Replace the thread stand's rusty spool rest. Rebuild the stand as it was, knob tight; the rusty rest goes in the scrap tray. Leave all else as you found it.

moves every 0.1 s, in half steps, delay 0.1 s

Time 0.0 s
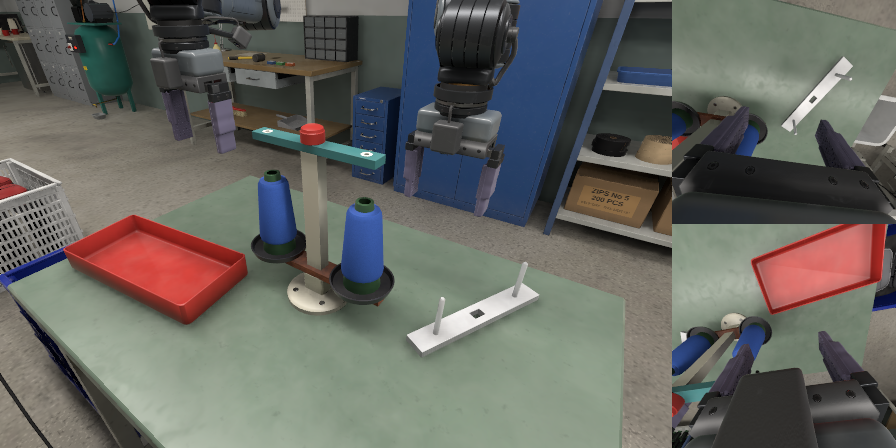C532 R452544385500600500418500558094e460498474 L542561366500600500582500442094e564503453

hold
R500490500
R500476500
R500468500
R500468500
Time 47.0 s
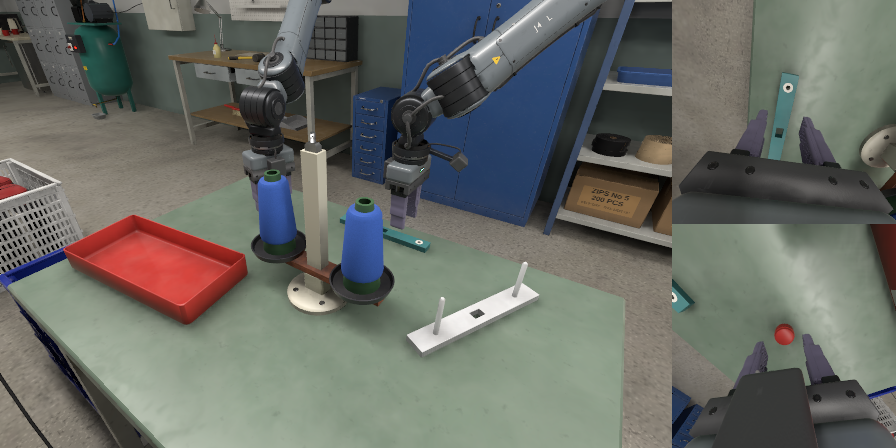C532 R468590424500600500418500443052e490486497 L537588407500600500443500418046e609482407

R504410489e497496535 L491402484500498500500
R503410486e484496528 L489406478500496500528
R501412481 L484408470501494498500
R504416474502500501522 L479412461501492498500
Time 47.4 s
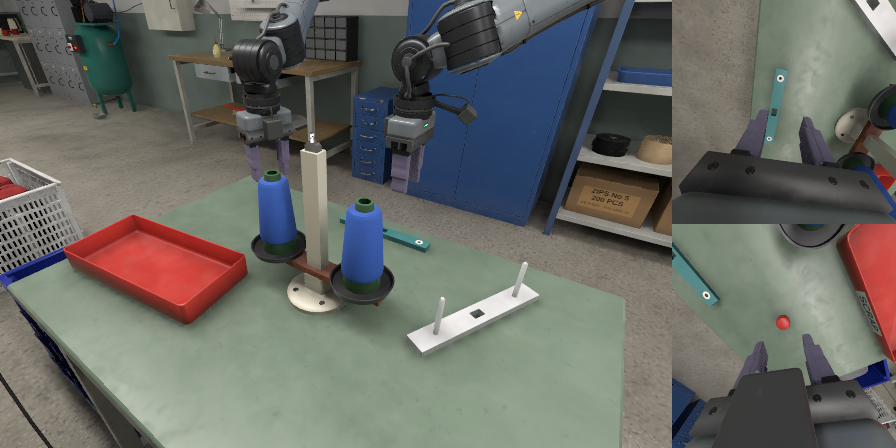C532 R469570421500600500418500443052e487485503 L534567402500600500445500417046e613482412

R504424467 L477428454500490500500
R508436464 L477442450500490500500
R511444455 L472450441500490500500e378526589
R511448440 L465458430501486498500e367518585
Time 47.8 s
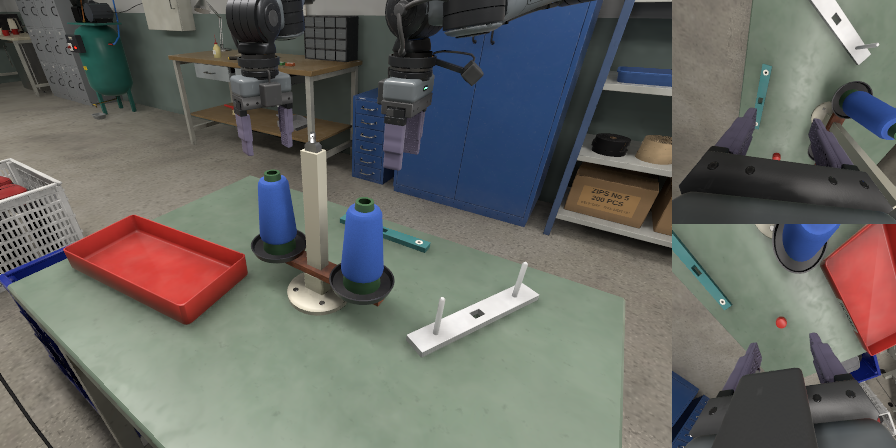C532 R471555413500600500418500443074e477487500 L529552390499600500451499413074e595488428

R515458424 L463472425501484498500e395502536
R519474413 L460482415501484498500e438500477
R523488410 L459492408499482497500e466498444
R522500412 L458500410498482499500
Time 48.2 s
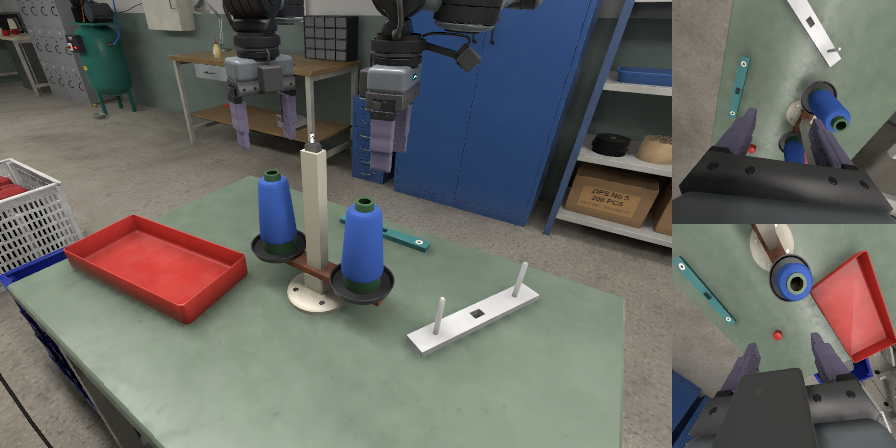C532 R474548395500600500418500443074e474488483 L520548372500600500463501407074e578488427

R518518421 L458514417499484502500
R514540439 L464534428500486500500
R508554462 L475550449500490500500
R505556487498500499500 L489558478
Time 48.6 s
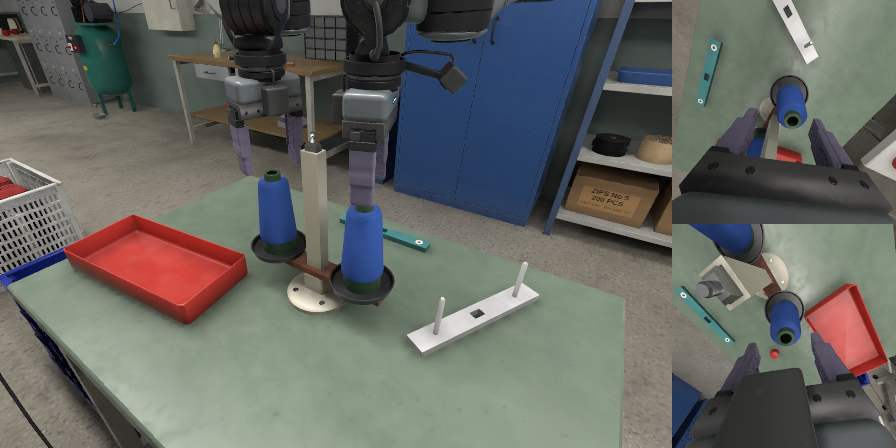C532 R477556381500600501418500443074e479487468 L512555356501600500473501404074e577485408

R503548499498500499460 L499554497499498502460
R499536504500500500460 L500542504499500502460
R498522499500500500460 L501528503500500500460
L500512500500500500460
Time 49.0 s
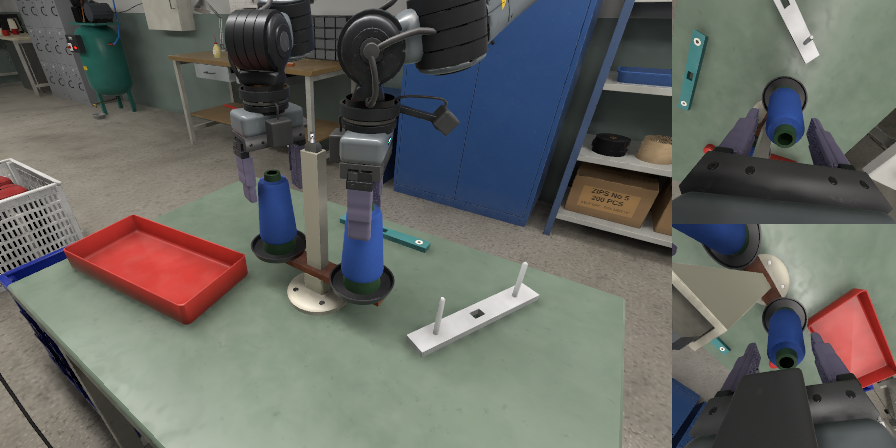C532 R478564380500600500418500443063e482486466 L512564356500600500474500404054e579484402

R500502500500500500460 L500502500500500500460
R500500500500500500490 L500500500499500502490
R500500500500500500490 L500500500499500502490
R500500500500500500490 L500500500500500500490
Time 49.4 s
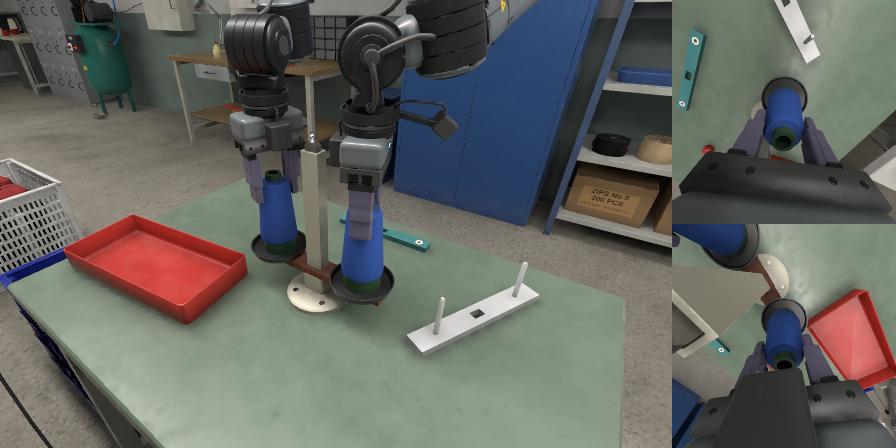C532 R478564380500600500418500443050e482486466 L512564356500600500474500404050e579484402

hold
hold
hold
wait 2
R502484501 L500486500
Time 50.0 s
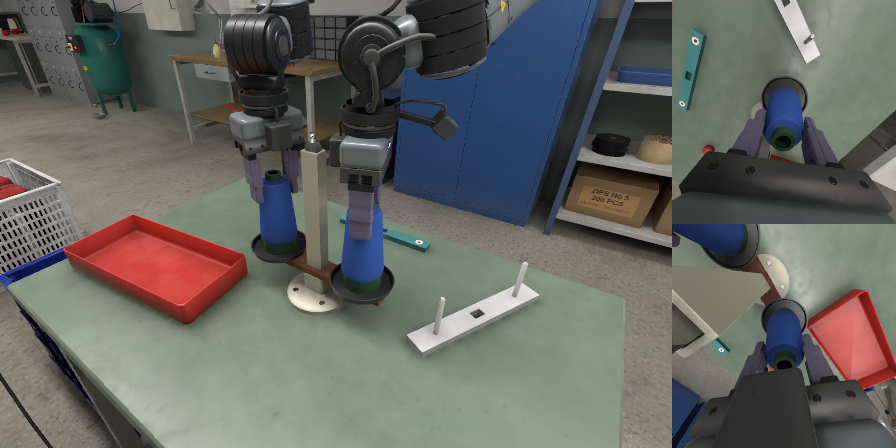C532 R478564380500600500418501443050e482486466 L512564356500600500474500404050e579484402

R502466501 L500466500
R500444500 L497440501
R497424501 L498420499
R494414509496500500500 L509414495
